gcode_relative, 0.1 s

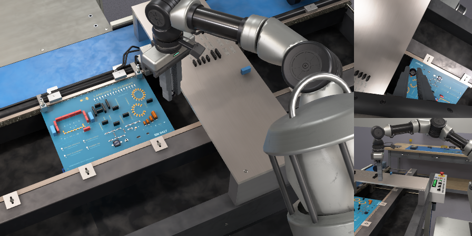R 631 70 302, -3 -1 -100, -33 95 0, 19. Camera -241 442 1441, 55 -24 -80, -42 -91 -1

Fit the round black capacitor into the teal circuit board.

G91 G1 X4.6 Y5.0 Z-7.4 A-0.1 B0.5 C-4.2 S11.5
